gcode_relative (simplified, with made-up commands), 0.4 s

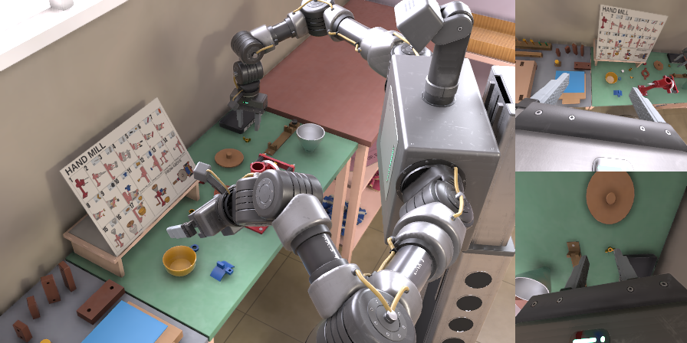R 501 -484 781, 0 -5 -100, 97 -24 1, 46. L 511 272 1116, 60 -45 -66, -60 -80 0, 110. Base. Camera 318 1047 1908, 8 -75 -65, -99 -10 0

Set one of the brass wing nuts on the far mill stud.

T1 G91 G1 X12.8 Y-19.9 Z-21.6 A-6.6 B2.3 C0.4 S46.2
